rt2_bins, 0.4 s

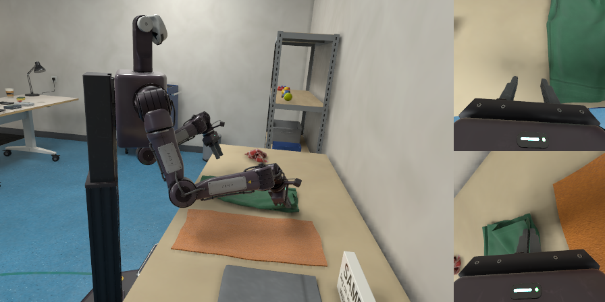R 615 -232 841, 58 21 -79, -44 -74 -52, 3. L 448 234 910, 41 -26 -87, -53 -85 0, 48. Base. Camera -11 -1261 1417, 30 91 -29, 95 -30 6

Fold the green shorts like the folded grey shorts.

0 127 126 123 137 126 124 246 128 128 128 128 128 128 143 128 128 128
